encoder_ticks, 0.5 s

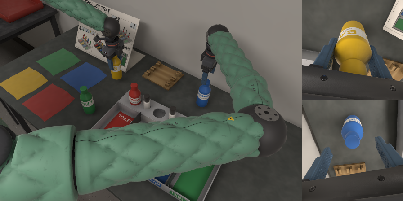R joints 82 42 -92 81 85 -81 -55, 910 -283 188, 0 0 -100, -100 -9 0, 80. L joints 96 37 -120 103 89 -63 -20, 757 154 132, 0 0 -100, 100 9 0, 55. Torso joints 793. Base. Camera 121 -577 922, 52 41 -75, 62 -79 0
2981,2520,1001,2974,3010,1122,1424,80,3146,2470,681,3220,3057,1334,1824,55,793,0,0,2048

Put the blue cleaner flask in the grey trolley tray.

2972,2516,991,2966,3007,1139,1422,80,3195,2436,727,3249,3108,1273,1867,45,793,0,0,2048
